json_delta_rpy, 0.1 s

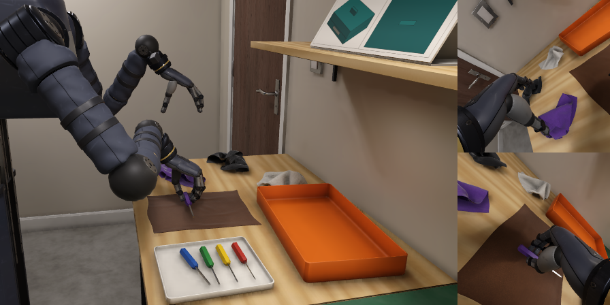R 402 15 34, 1 0 -100, 100 8 1, 12, tips 15 33 124, 21 61 125, 4 60 125, -12 57 121, -27 56 109. L 413 252 240, 0 0 -100, -100 0 0, 96, tips 15 12 123, 21 -106 124, 4 -106 125, -13 -107 122, -28 -104 102. Base. Camera 265 -1173 520, 20 94 -28, 98 -20 2

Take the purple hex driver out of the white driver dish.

{"right": {"position": {"x": 0.1, "y": 0.1, "z": -3.2}, "rotation": {"roll": 0.1, "pitch": 0.5, "yaw": 0.5}, "grip": 0.00}}
